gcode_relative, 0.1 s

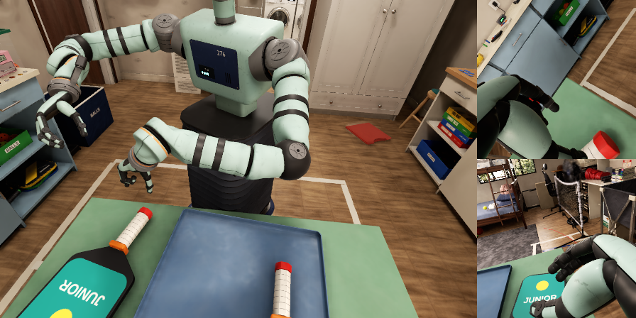R 584 -23 285, 4 82 -57, 100 -5 0, 36, tips 13 15 105, 18 63 106, 4 63 106. L 514 61 130, 0 1 -100, -30 95 1, 37, tips 13 -6 105, 13 -73 106, 5 -37 62. Base. Camera 756 525 599, -66 -43 -62, -57 82 5

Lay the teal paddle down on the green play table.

T1 G91 G1 X0.0 Y0.0 Z0.0 A0.0 B0.0 C0.0 S36.2
T2 G91 G1 X0.1 Y0.1 Z0.8
